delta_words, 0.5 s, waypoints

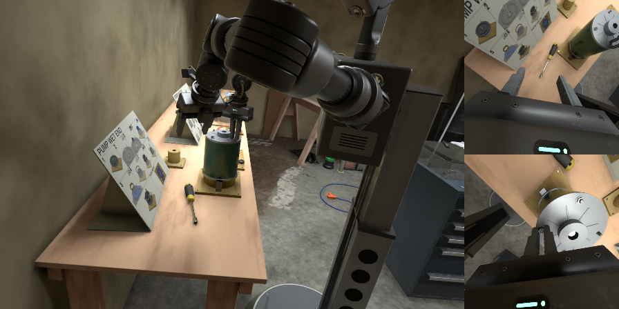R 47 355 1019, 0 100 0, -89 0 46, 10. L -84 257 753, -24 87 44, 88 0 48, 65. Base. Camera 575, 4 39 92, 99 -10 0

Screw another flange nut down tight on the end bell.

R right 0 cw 68 close 3 L away 1 B500500500
